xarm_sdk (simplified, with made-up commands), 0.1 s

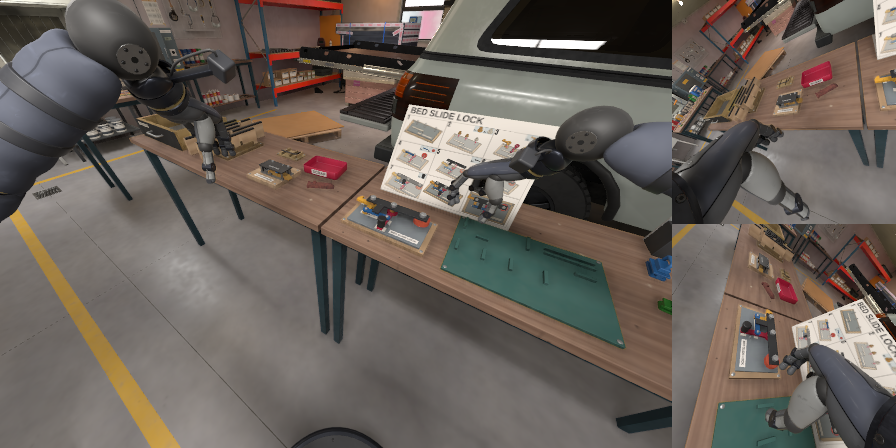R 525 -331 145, 0 1 -100, 92 39 0, 60, tips 15 9 124, 24 84 125, 6 84 125, -10 40 66, -22 39 59. L 574 203 248, 0 0 -100, -100 0 0, 96, tips 15 12 123, 21 -106 124, 4 -106 125, -13 -107 122, -28 -104 102. Base. Camera 134 -5 453, 75 -5 -66, -6 -100 0
right.set_servo_cartesian([525.2, -330.8, 144.8, -179.9, -0.5, 112.9])
right.set_gripper_position(534)
right.move_thumb(15.1, 8.9, 124.0)
right.move_index(23.9, 84.1, 125.4)
right.move_middle(5.7, 84.4, 125.1)
right.move_ring(-9.7, 39.8, 65.8)
right.move_little(-21.5, 38.9, 59.4)
left.set_servo_cartesian([573.7, 203.2, 248.4, 180.0, 0.0, -90.0])
left.set_gripper_position(850)
left.move_thumb(15.1, 12.0, 123.1)
left.move_index(21.1, -105.7, 124.2)
left.move_middle(4.0, -106.2, 125.3)
left.move_ring(-12.5, -106.9, 121.5)
left.move_little(-28.1, -104.4, 102.2)
base.move(0.0, 0.0, 0.0)

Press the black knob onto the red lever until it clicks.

finish()
